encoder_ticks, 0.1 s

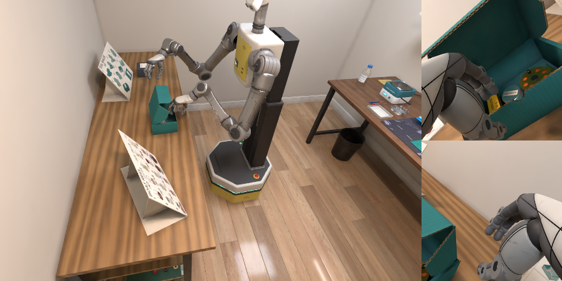R joints 23 20 -5 123 39 -83 12, 632 -178 234, 19 34 -92, 87 38 32, 45, tips 14 20 134, 26 81 136, 7 81 135, -11 43 71. L joints 14 14 -54 119 -26 -88 56, 520 37 98, 27 1 -96, -96 0 -27, 46, tips 13 -19 134, 25 -82 136, 7 -82 136, -11 -43 71. Torso joints 746. Base. Camera 654 1252 1022, -21 -69 -69, -97 24 6
2309,2272,1994,3451,2489,1109,2182,45,14,20,134,26,81,136,7,81,135,-11,43,71,2213,2204,1433,3405,1754,1051,2689,46,13,-19,134,25,-82,136,7,-82,136,-11,-43,71,746,0,0,2048

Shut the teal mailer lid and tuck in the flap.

2308,2271,1992,3450,2486,1111,2181,45,14,20,134,26,81,135,7,82,135,-10,43,71,2190,2188,1424,3464,1694,967,2686,46,13,-20,134,25,-82,136,7,-82,136,-11,-43,71,746,0,0,2048
